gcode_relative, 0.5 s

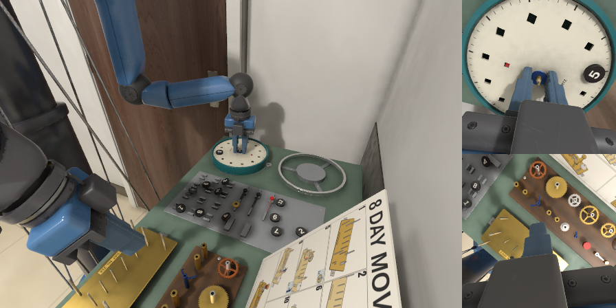R 345 -219 189, 34 31 -89, 67 -74 0, 0. L 370 290 38, 0 0 -100, -100 -8 0, 21. Base. Camera 544 -371 477, -25 79 -56, 96 29 -2

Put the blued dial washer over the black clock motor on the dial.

T2 G91 G1 X0.1 Y0.1 Z-0.4 A0.0 B0.0 C0.0 S35.6
